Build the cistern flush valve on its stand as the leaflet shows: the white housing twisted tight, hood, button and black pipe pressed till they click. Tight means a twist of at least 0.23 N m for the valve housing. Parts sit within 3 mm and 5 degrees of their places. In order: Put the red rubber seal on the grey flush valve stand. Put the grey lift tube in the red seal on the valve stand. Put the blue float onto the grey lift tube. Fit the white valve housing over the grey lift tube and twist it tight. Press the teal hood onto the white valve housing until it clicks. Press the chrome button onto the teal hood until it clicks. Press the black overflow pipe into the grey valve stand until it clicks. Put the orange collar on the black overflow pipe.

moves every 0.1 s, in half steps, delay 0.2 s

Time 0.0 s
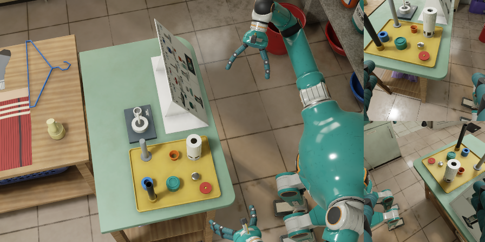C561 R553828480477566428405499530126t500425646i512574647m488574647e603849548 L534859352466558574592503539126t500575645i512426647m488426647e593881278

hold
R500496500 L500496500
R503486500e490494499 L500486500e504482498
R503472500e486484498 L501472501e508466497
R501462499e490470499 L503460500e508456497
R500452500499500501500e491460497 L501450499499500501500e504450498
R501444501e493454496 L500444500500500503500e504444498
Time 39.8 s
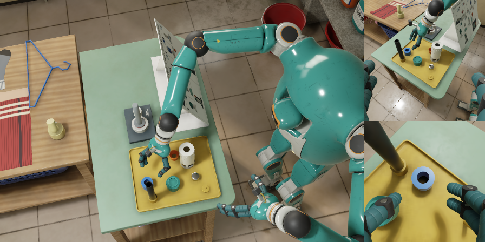C561 R459893408468585458420500560062t500460646i512538647m488539646e505810493 L536820360443558558573504568126t500575645i512426647m488426647e626834318

R499502499
hold
hold
R494518492
R487536482
R485542481500502500500
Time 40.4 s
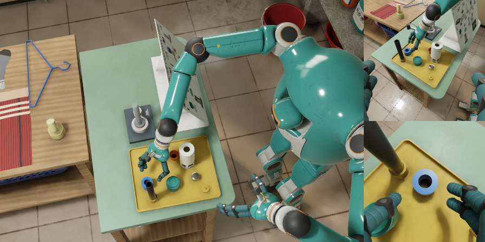C561 R458895407468585458420500560062t500460646i512538647m488539646e506813490 L536820360443558558573504568126t500575645i512426647m488426647e626834318

R485534481
R488530483
R490526488
R493514493
hold
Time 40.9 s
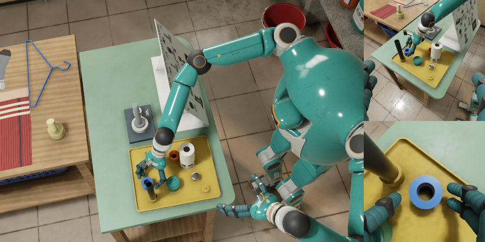C561 R455905402468585458421500561062t500460646i512538647m488539646e508823483 L536820360443558558573504568126t500575645i512426647m488426647e626834318

R501500499
hold
Rt500504500i500496500m500496500
Rt500505500i500495500m500495500
Rt500505500
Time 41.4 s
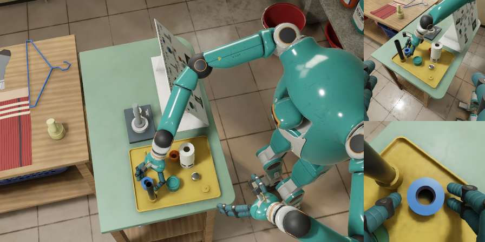C561 R454906401468585458421500561061t500460646i512538647m488539646e508824483 L536820360443558558573504568126t500575645i512426647m488426647e626834318

Rt500505500i500495500m500495500
Rt500505500i500495500m500495500
Rt500505500i500495500m500495500
Rt500505500i500494500m500495500
Rt500505500i500494500m500495500
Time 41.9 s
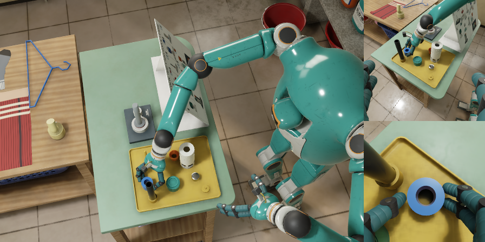C561 R454906401468585458421500561046t500468646i512531647m488531646e508823483 L536820360443558558573504568126t500575645i512426647m488426647e626834318

Rt500502500i500494500m500495500
Ri500499499m500500501
Rt500505499i500497499m500498500
Rt500509498i500495498m500496499
R499498501t500511497i500492498m500494498
R499482504m500494498
R499462510i500491498m500493498
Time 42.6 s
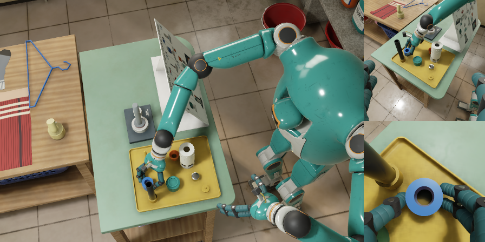C561 R454906401468585458421500561040t500471646i512528647m488528647e508823483 L536820360443558558573504568126t500575645i512426647m488426647e626834318

R497444524500510500500e491444524
R496436537500520500500e493430529
R494438538500528500500e495432526
R496448537500534497500
R496454534500538497500
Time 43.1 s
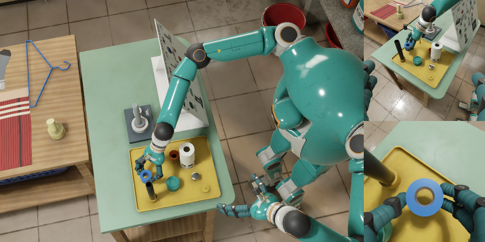C561 R453893407463585461427500569039t500471645i512528647m488528646e506809489 L536819360443558558573504568126t500575645i512426647m488426647e626834318

R493454534500538500500
R496460534500538500500
R497464533501538499500
R497464530501536499500
R494466530500536500500
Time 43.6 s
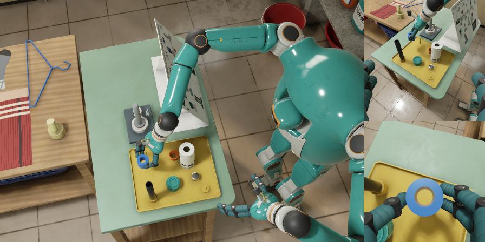C561 R452881417453585476455501590039t500471645i512528647m488528646e507798492 L536820360443558558573504568126t500575645i512426647m488426647e626834318

R495468531500538500500
R495468531501538499500
R495470531501536499500
R494470530500536500500e508478491
R494470533501538501500
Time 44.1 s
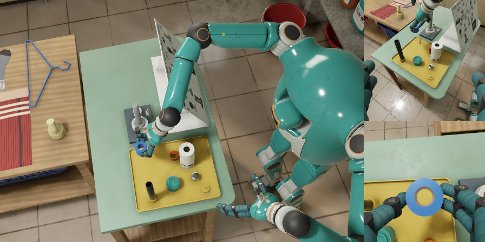C561 R451872426449586494489501599039t500471645i512528647m488527646e508792493 L536820360443558558573504568126t500575645i512426647m488426647e626834318

R494470533501538501500
R494476536501538499500
R490472537501536499500
R492470539500536500500
R493472543500538500500
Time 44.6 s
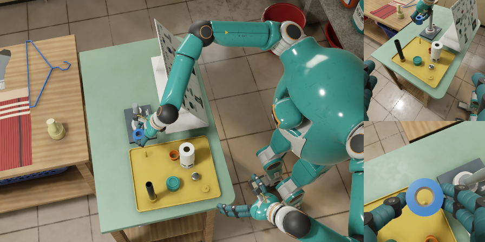C561 R449864436450586512524501597039t500471645i512528647m488527646e510788491 L536820360443558558573503568126t500575645i512426647m488426647e626834318

R492474544500538500500
R490476546501536499500
R491478551501536499500
R489478558500536500500
R487482570500530500500
